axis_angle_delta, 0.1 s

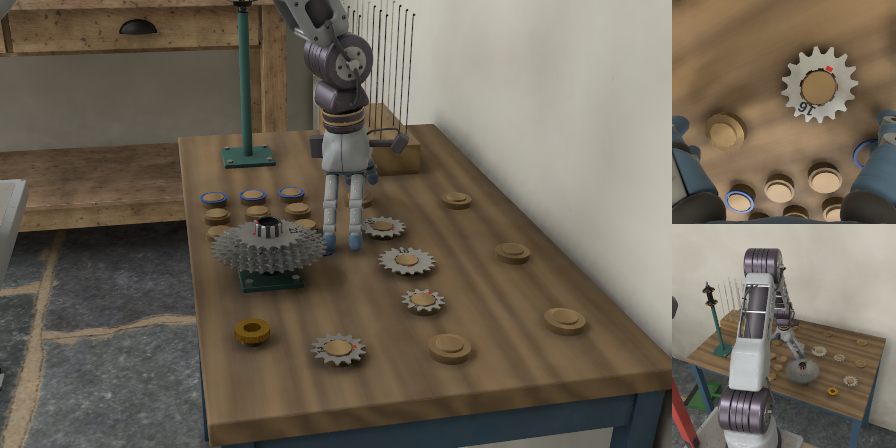R 877 151 6, 12 4 -99, -37 -93 -8, 126, tips 18 -101 127, 18 100 130, -18 102 129, -18 -102 129. Base. Camera 598 -937 519, 20 88 -42, 98 -22 1

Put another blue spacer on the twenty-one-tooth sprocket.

position: 0.9 -0.4 0.0; rotation: -0.23 -0.97 0.03 0.1; gripper: 12.6; thumb: 0.0 -0.1 -0.1; index: 0.0 0.2 -0.1; middle: 0.0 0.0 0.0; ring: 0.0 0.0 0.0
base: 0.0 0.0 0.0
